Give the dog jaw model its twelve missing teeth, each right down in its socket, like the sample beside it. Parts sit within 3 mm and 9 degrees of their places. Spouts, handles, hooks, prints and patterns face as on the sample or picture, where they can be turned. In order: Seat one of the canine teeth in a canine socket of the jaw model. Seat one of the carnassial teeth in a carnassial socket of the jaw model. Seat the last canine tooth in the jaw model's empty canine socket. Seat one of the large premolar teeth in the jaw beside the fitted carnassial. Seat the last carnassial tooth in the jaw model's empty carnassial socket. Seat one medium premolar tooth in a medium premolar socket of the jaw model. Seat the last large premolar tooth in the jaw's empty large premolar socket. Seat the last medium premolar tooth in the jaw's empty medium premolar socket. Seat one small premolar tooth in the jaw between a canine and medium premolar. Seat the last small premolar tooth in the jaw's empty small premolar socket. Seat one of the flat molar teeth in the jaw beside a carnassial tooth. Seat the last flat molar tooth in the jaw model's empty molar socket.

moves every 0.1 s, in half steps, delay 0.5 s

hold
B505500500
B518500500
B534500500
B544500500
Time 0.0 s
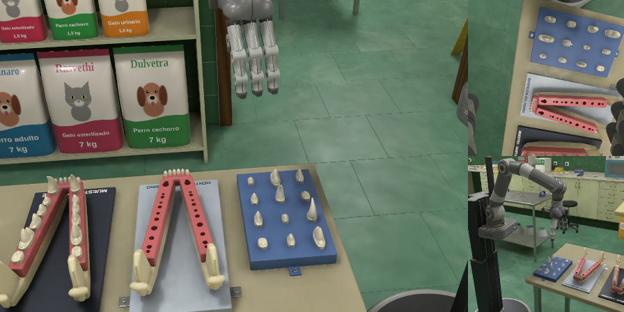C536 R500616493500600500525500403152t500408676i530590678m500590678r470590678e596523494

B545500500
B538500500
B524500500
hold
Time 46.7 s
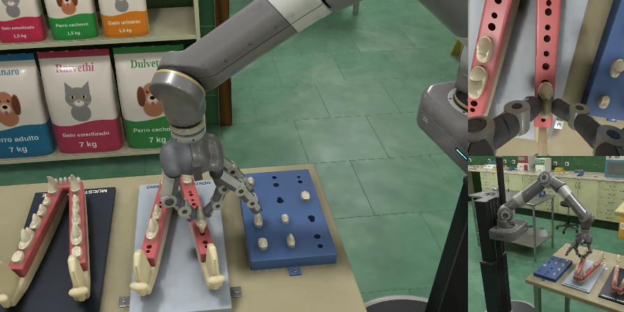C536 R477670447505600501597495524010t500482676i530605671m500515678r470605671e557548440

R502506501
R502510501
R500510500
R500510500
R500510500
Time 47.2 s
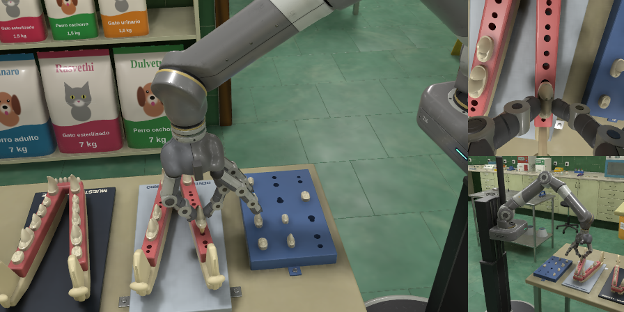C536 R477670447503600501597496524010t500482676i530605671m500515678r470605671e557547440

R500514500
R500514500
R500514500
R502516501
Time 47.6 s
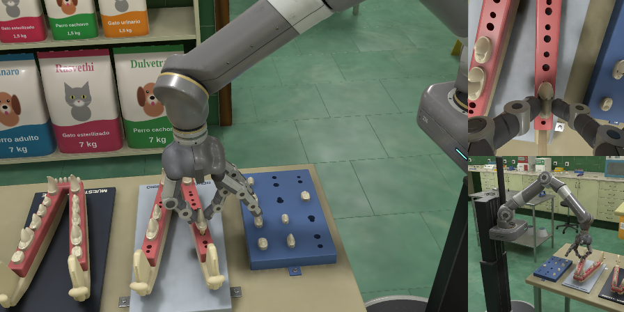C536 R477672447503600501597497524010t500482676i530605671m500515678r470605671e557548440

R502518501
R500518500
R500516500
R500516500
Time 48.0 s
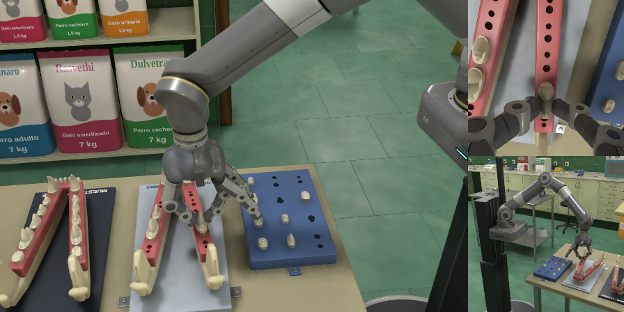C536 R477674447503600501597497524009t500483676i530605671m500515678r470605671e556549439

R502518501
R502520501
R500500500
hold
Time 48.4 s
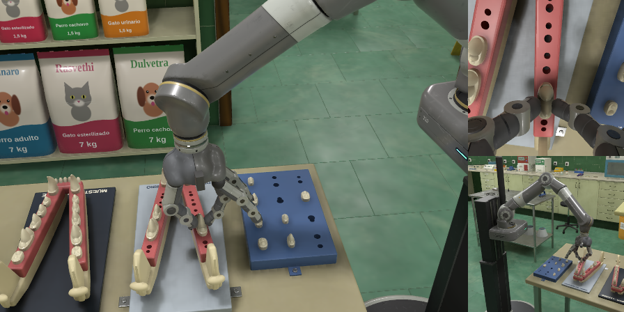C536 R477676447503600501597497524009t500483676i530605671m500515678r470605671e555550439

hold
hold
hold
hold
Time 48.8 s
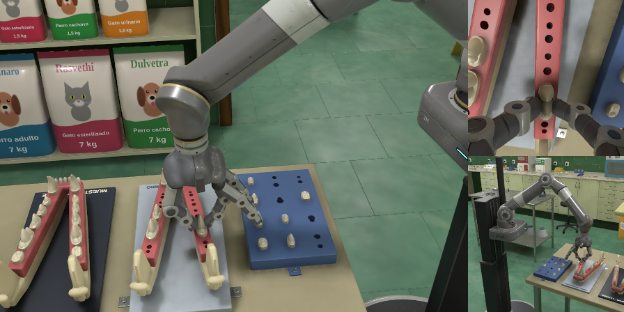C536 R477677447503600501597497524009t500483675i530605671m500516677r470605671e555550439

R502502501t500502500m500496499
R502500501t500501500m500499500
Rt500499500m500501500
R500498500t500498500m500503500
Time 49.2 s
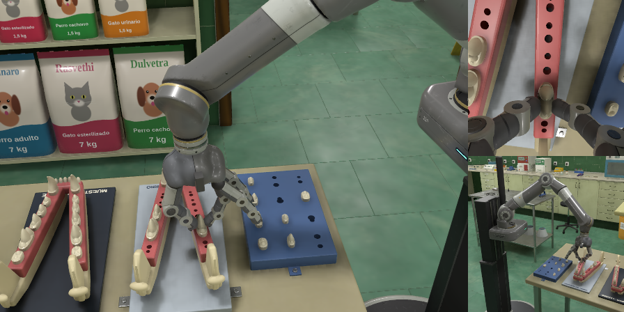C536 R477677447503600501597497524010t500483675i530605671m500516678r470605671e555550439

R500492500t500496500m500504500
R500484500
R503470500i500504497r500505497
R507460501500502500500i500511492r500511493
R528460501499504502500t500499500i500514491m500501500r500515490
R554468502499504502500i500514490r500513491
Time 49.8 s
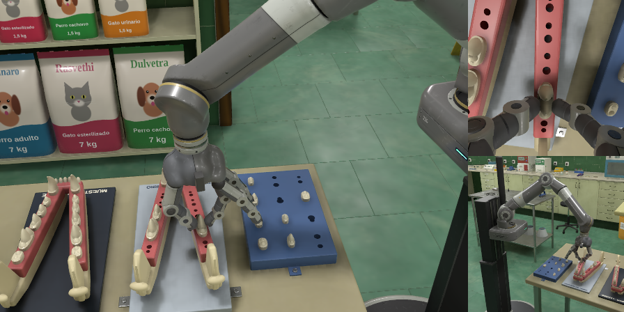C536 R477676447503600501597497524013t500481676i530605671m500517678r470605671e555550439

R578484502500508503500r500509493
R595498504502510501500i500504496r500505496
R601514503500510500500i500505496r500503497
R601526503499510502500i500503497
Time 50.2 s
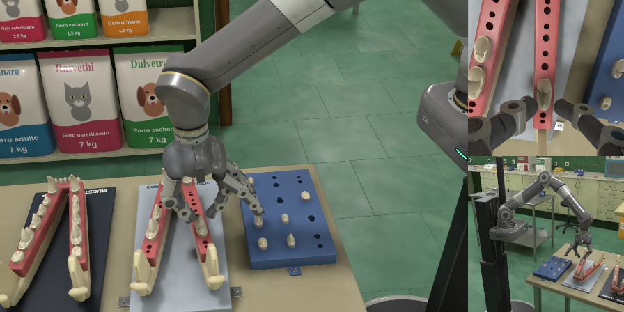C536 R478670447503600501597497524019t500478676i530609668m500520678r470609668e558547440

R600540505500510500500i500503497
R595550504500508500500i500505496
R572560502500506500500i500503497
R547560501500504500500
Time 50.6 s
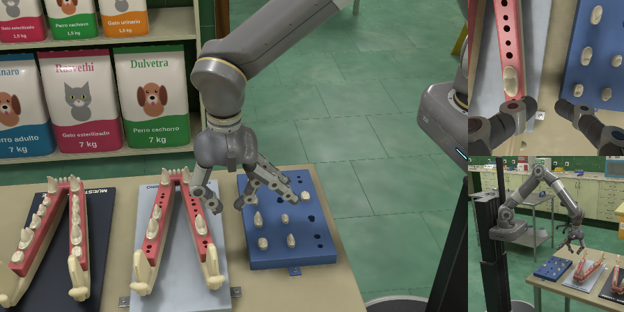C536 R494666448501600500598499518020t500477676i530619662m500521678r470623659e570536440

R521552503i500505496
R506542500i500503497e470518498
R500528500e476514500
R500516500i500505496e487508499
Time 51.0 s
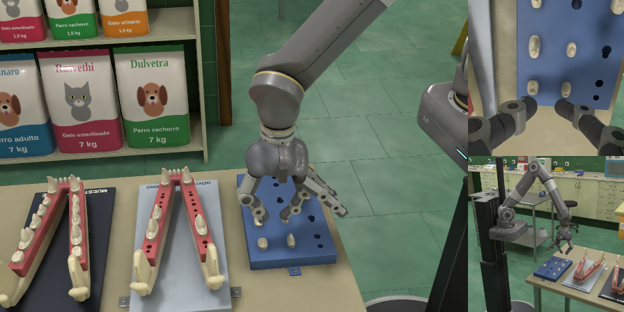C536 R516675448499600499599501511020t500477676i530619662m500521678r470624657e580530441

R500506500500500500500i500503497e494504500
hold
R500500500i500505496
Ri500503497
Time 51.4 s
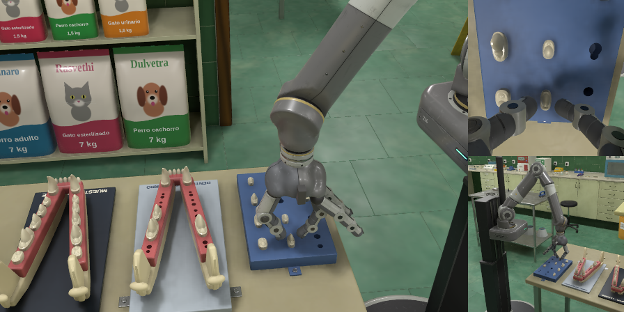C536 R522686448499600500600501509020t500477676i530621661m500521678r470624657e575534439

Rt500505500i500506494m500495500
Rt500506500
Rm500494500
Rt500506500m500494500
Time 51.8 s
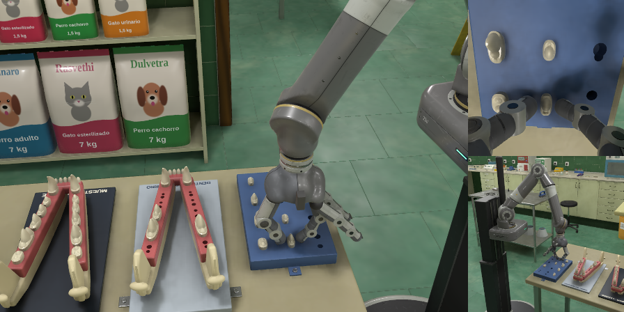C536 R522689448499600500600501509020t500477676i530619662m500521678r470624657e573535439

Rt500506500m500494500
Rt500502499i500505495m500496498r500500501
R500500500t500504498i500502498m500493497r500495504
R500494500i500499501r500493506
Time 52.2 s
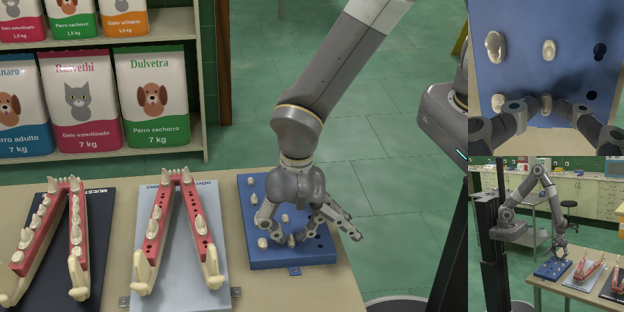C536 R522689448499600500600501509014t500480676i530619662m500518678r470624657e573535439

R500486500t500507498i500498502m500492497r500493506
R500474500t500506498i500498502r500492506
R496462502i500498502r500492506
R474448512500498500500r500492506
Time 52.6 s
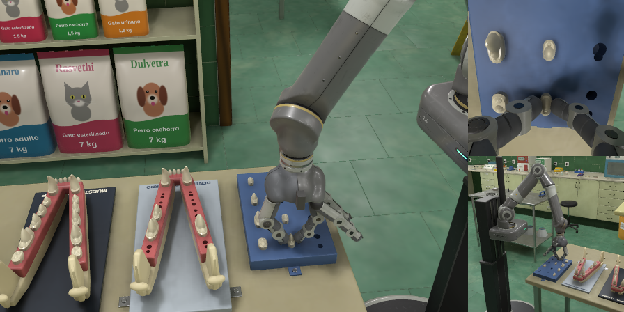C536 R522689448499600500600501509008t500483677i530619662m500515679r470624657e573535439

R447440520501496498500r500492505
R416442532500492497500
R392452541500490497500i500498501
R384466544500490497500
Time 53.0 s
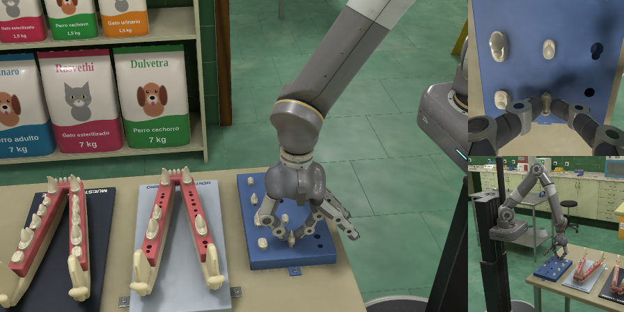C536 R522685448499600500600501509007t500484676i530617664m500515678r470617663e576533440

R383478546501490498500
R384490544501490498500i500496503r500499501
R389502541501490498500
R414514534500492500500
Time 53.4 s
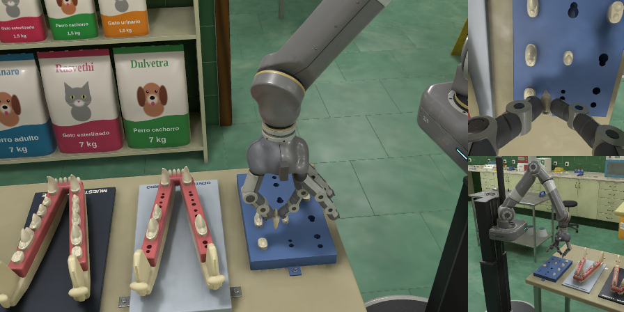C536 R511673452500600500599500513007t500484676i530615666m500515678r470607670e577531443

R443520522
R474516509499498502500i500501499
R493512502
hold
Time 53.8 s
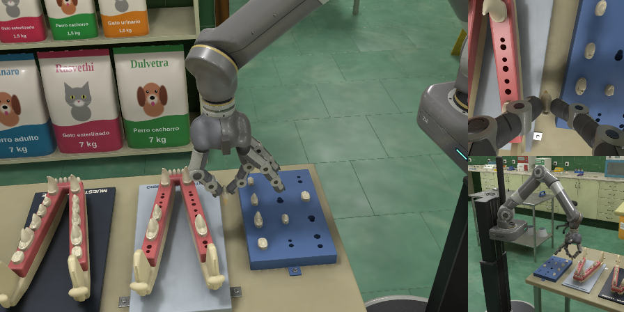C536 R486667463503600500598497520007t500484676i530612667m500515678r470606670e562540446

Ri500499501
hold
hold
R498502499500500503500i500501499
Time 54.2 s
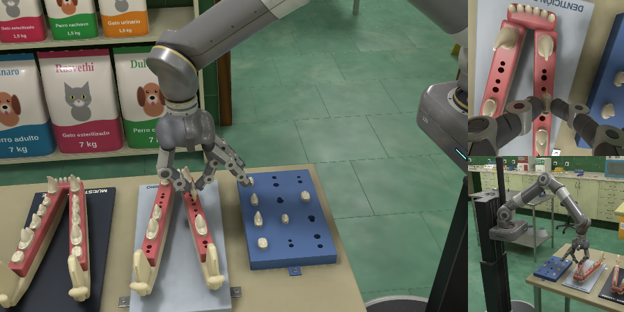C536 R472671469504600500597496524007t500484676i530609670m500515678r470605671e551549449

hold
R501504498
R501508498i500499500
R500512500
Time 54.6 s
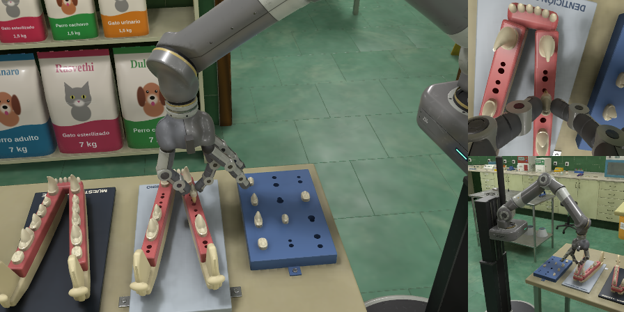C536 R472672469503600500597497524007t500484676i530610669m500515678r470605671e550549449

R500512500i500497502
R500512500i500497502
R500514500
R500514500
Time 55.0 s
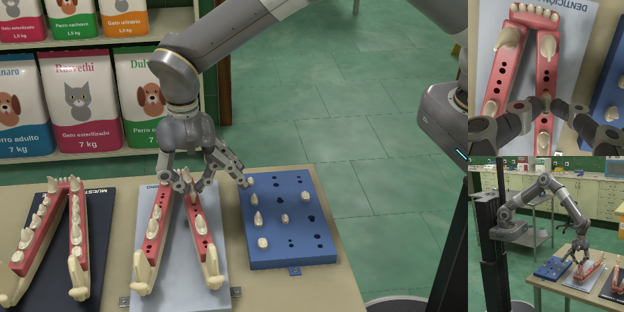C536 R472672468502600500597498524007t500484676i530610669m500515678r470605671e551549449

R500516500
R500516500
R500516500
R500516500
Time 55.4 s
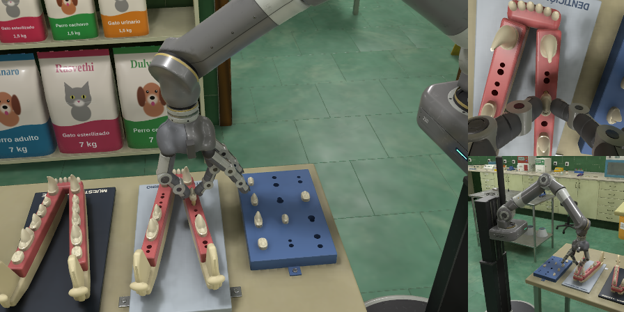C536 R472674468502600500597498524007t500484676i530607670m500515678r470605671e550550448

R502516501
R500518500
R500500500
hold
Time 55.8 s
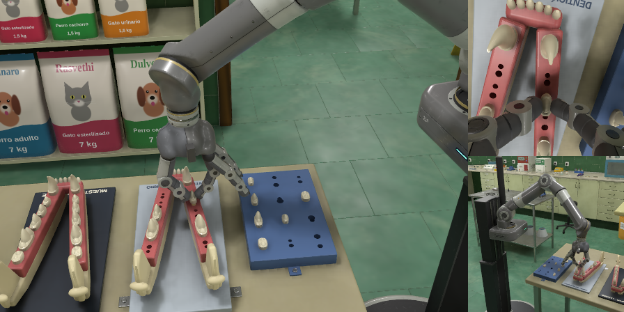C536 R472676468502600500597498524007t500484676i530606671m500515678r470605671e549551448

hold
hold
hold
hold
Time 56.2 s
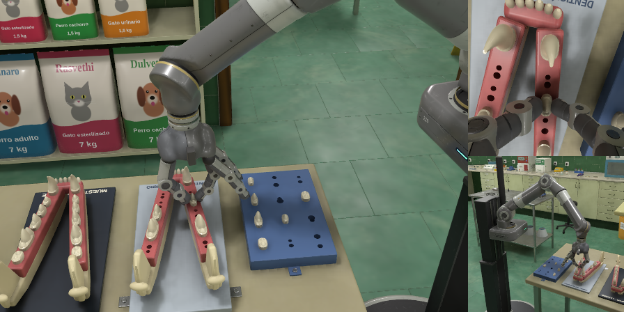C536 R472678468502600500597498524007t500485676i530606671m500515678r470605671e548552448

Rt500504499
R500500500t500502499m500496499
R500498500t500499500m500501500
R500496500t500498500m500502500
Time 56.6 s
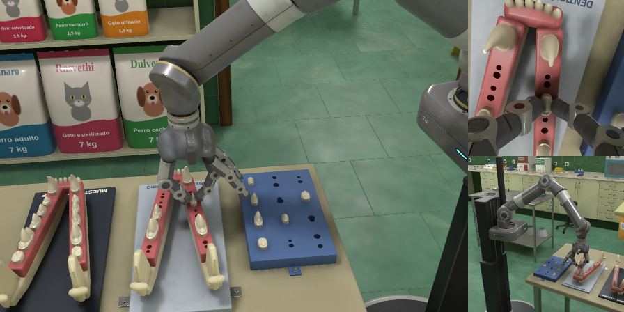C536 R472678468502600500597498524007t500485676i530606671m500515678r470605671e549552448

R500492500t500497500m500503500
R500486500t500496500m500504500
R502476501t500494500i500507496m500505500r500507495
R506468500i500513491r500513491
R524474497500504500500i500513490r500515489
R549488495500506503500i500509493r500512491
R573500492500508503500i500508493r500508494
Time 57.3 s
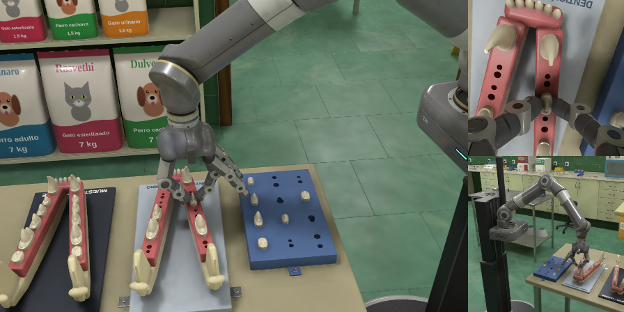C536 R472677468502600500597498524011t500483676i530606671m500517678r470605671e549551448

R590512491500512500500r500505496
R597526489500514500500
R596536491500512500500i500505496m500499500
R580546493500510500500i500503497r500503497
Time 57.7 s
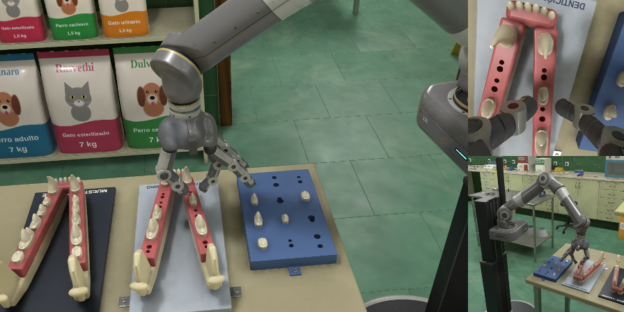C536 R474671468502600500597498523021t500477676i530616664m500521678r470616664e552547448

R561550495500508500500i500504496r500504496
R534546498
R511538499
R502526501500500500500r500504496
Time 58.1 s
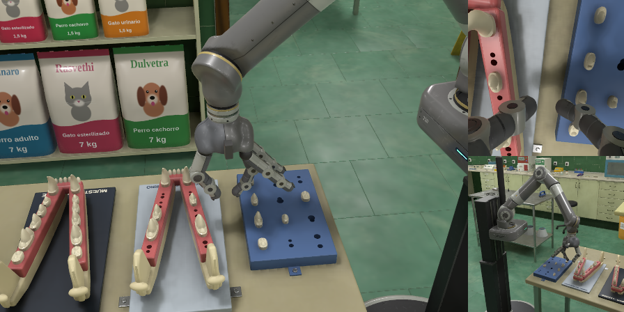C536 R492674466500600500599500515022t500477676i530620661m500522679r470623659e563539446

R498514499
R500506500
R500502500
R500500500
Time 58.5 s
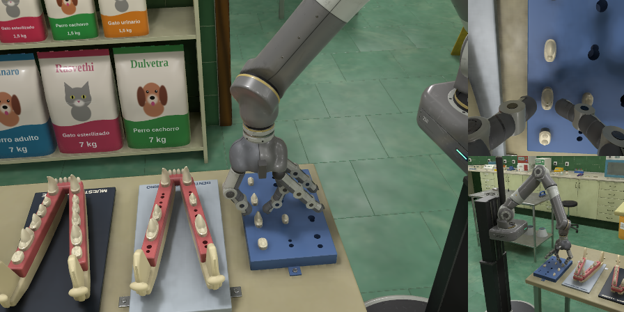C536 R506684464499600500600501509021t500477676i530624657m500521678r470622659e565538444

hold
Rt500505500m500495500r500503497
Rt500506500m500494500
Rm500494500
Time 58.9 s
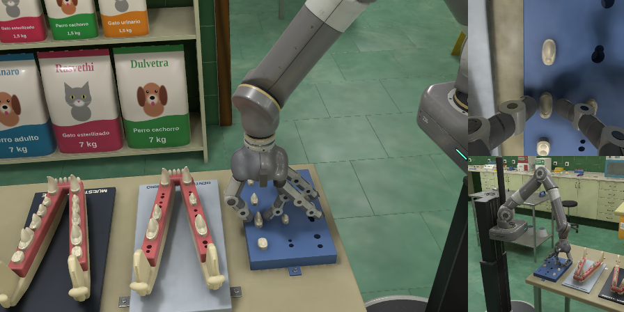C536 R506688464499600500600501509021t500477676i530625657m500521678r470622660e562540444

Rt500506500m500494500
Rt500506500m500494500
Rt500503499i500499501m500495498r500503497
R500500500t500504498i500494505m500493496r500499500
R500494500i500493506r500497502
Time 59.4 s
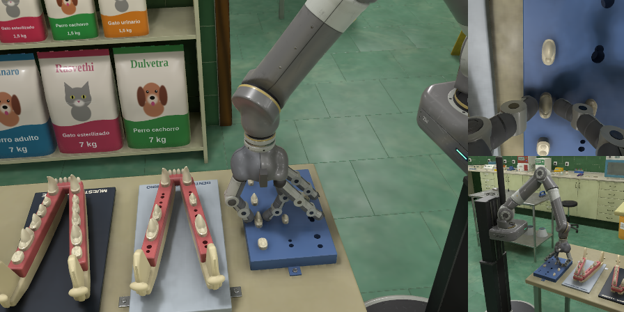C536 R506688464499600500600501509015t500480676i530625657m500518679r470621660e562540444

R500484500t500506498i500492506m500491497r500497503
R500470500i500492506r500499501
R500456500i500492506
R491444498500498500500i500493505r500499500
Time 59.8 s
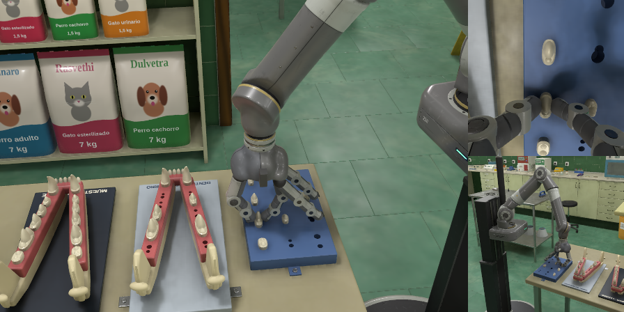C536 R506688464499600500600501509009t500483677i530625657m500515680r470621660e563540444

R477438496501496498500i500493505r500499501e523478510
R447448494500494497500i500494504e499498507
R420462491500490497500r500496503e473520498
R406478489501486496500r500498501e456536493
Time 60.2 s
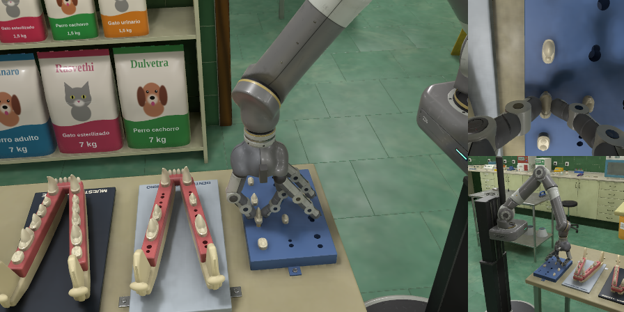C536 R506685464499600500600501509008t500483676i530616663m500515679r470615665e565538444

R403490486501486496500e446546495
R413502487501488498500r500499500
R427508489500490500500r500497502
R456510493500494500500i500499500r500495503
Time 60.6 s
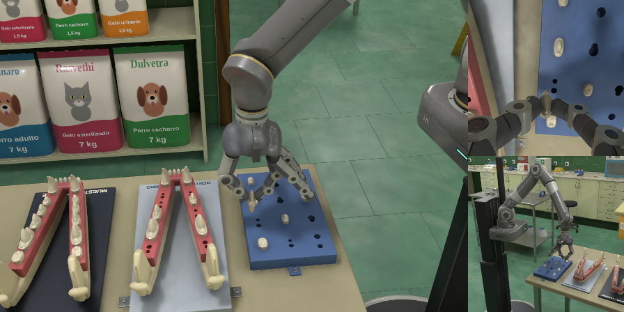C536 R500672463500600500599501512008t500484676i530608669m500515679r470615665e569534445

R483510498
R497506500
Rr500497501
hold
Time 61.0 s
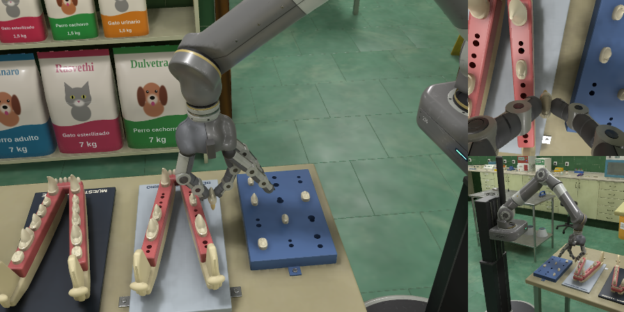C536 R480669461503600501598497522008t500484676i530606671m500515679r470612667e558544444

hold
R500502500499498502500
R500504500
R500506500
